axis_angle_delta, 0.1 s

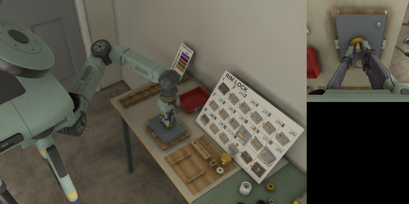R 619 -172 86, 0 -1 -100, -99 10 0, 16. Base. Camera 21 -814 1106, 43 55 -72, 77 -63 -1

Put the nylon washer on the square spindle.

position: 0.0 0.0 0.3
base: 0.0 0.0 0.0
